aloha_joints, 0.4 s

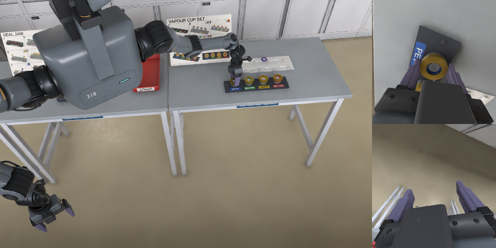R joints -40 122 7 130 -47 -3 142, 322 -382 259, 0 0 -100, 0 -100 0, 94. L joints -32 37 81 39 -67 -49 -130, -66 761 49, 0 -1 -100, -94 33 0, 57. Torso joints 629. Base. Camera 949 -142 1265, -57 30 -77, 53 84 -6
[-0.560, 0.652, 1.411, 0.672, -1.169, -0.849, -2.265, 0.60, -0.700, 2.125, 0.125, 2.261, -0.813, -0.045, 2.480, 1.00, 0.629, 0.000, 0.000, 0.000]

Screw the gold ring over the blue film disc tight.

[-0.562, 0.654, 1.407, 0.670, -1.168, -0.844, -2.279, 0.72, -0.700, 2.125, 0.125, 2.261, -0.813, -0.045, 2.480, 1.00, 0.629, 0.000, 0.000, 0.000]
